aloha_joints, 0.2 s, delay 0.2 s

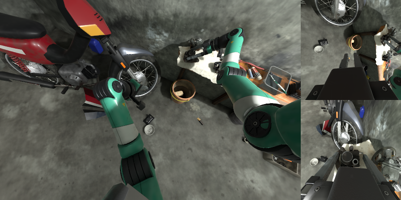R joints 78 51 53 -137 95 105, 272 -666 46, 68 6 -73, 9 -100 0, 80. L joints -37 59 60 -149 100 -145, 376 -233 119, -10 -55 -83, -19 -81 56, 17. Torso joints 37. Base. Camera 229 -48 578, 19 -31 -93, -86 -51 0
[-0.641, 1.026, 1.055, -2.606, 1.754, -2.533, 0.22, 1.355, 0.888, 0.927, -2.388, 1.661, 1.829, 0.99, 0.037, 0.000, 0.000, 0.000]

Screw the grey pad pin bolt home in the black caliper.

[-0.641, 1.025, 1.055, -2.606, 1.754, -2.533, 0.22, 1.433, 0.906, 1.065, -2.353, 1.826, 1.886, 0.99, 0.038, 0.000, 0.000, 0.000]
